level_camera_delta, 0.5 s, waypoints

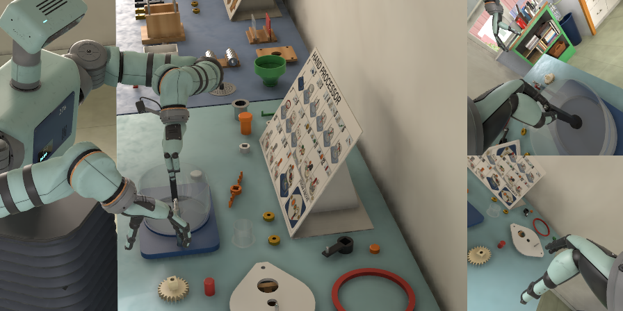R -170 852 1033, 0 100 0, 99 0 12, 81, tips 13 -10 103, 18 89 104, 3 89 105. L -172 947 1384, -1 100 -2, -8 2 100, 4, tips 15 -27 104, 14 -49 105, 5 -38 53. Base. Camera 1082, -2 55 84, 100 4 0

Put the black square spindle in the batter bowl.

R500500500t500500500 L499507500500500500496t499490497i501510497m500500500 B500500500
